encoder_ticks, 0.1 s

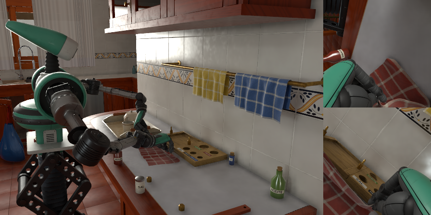R joints 16 68 -44 121 -12 -28 75, 490 -201 73, 51 16 -85, 80 26 53, 0, tips 11 49 123, 22 50 125, 0 55 127, -13 47 122, -27 49 110. L joints 79 37 -89 85 112 -67 -152, 491 34 81, 42 -56 -71, 89 12 43, 0, tips 10 -54 120, 21 -44 123, 1 -56 129, -12 -47 122, -28 -49 109. Torso joints 333. Base. Camera -86 -1313 591, 43 87 -23, 90 -45 -1
2229,2822,1550,3428,1917,1724,2901,0,11,49,123,22,50,125,0,55,127,-13,47,122,-27,49,110,2945,2464,1031,3017,3323,1282,317,0,10,-54,120,21,-44,123,1,-56,129,-12,-47,122,-28,-49,109,333,0,0,2048

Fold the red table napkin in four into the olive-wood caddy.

2160,2832,1578,3450,1844,1720,2954,0,20,84,102,18,28,114,5,40,120,-13,48,122,-28,50,110,2926,2491,1026,3071,3303,1305,336,1,20,-80,104,19,-27,114,5,-38,119,-12,-48,122,-28,-50,109,334,0,0,2048
